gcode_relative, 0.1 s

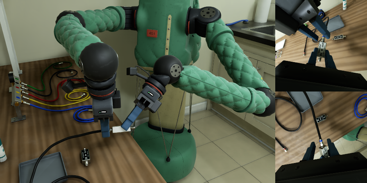R 966 62 146, -17 -8 -98, -88 -44 19, 40. L 933 109 138, 67 -41 -62, -74 -37 -56, 24. Camera 1457 336 534, -84 -30 -45, -33 94 -1

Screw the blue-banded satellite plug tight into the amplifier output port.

T1 G91 G1 X4.3 Y-6.3 Z11.6 A-0.4 B-0.6 C0.5 S39.7
T2 G91 G1 X0.0 Y0.0 Z0.0 A0.0 B0.0 C0.0 S0.3
